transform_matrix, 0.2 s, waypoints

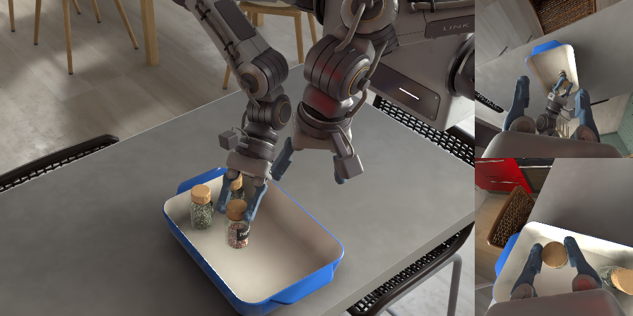R 389 -4 138, 68 36 -64, 47 -89 0, 31. L 376 147 315, 2 -15 -99, 81 -58 11, 72. Camera 862 628 893, -47 -62 -63, -79 61 -1
right matrix: 0.566 0.465 0.681 0.389 0.299 -0.885 0.357 -0.004 0.769 0.001 -0.640 0.138; gripper: 0.031
left matrix: 0.591 0.806 0.022 0.376 0.799 -0.582 -0.151 0.147 -0.109 0.106 -0.988 0.315; gripper: 0.072

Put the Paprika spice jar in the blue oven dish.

right matrix: 0.566 0.470 0.678 0.387 0.301 -0.883 0.361 -0.003 0.768 0.000 -0.641 0.131; gripper: 0.022
left matrix: 0.591 0.806 0.022 0.376 0.799 -0.582 -0.151 0.147 -0.109 0.107 -0.988 0.315
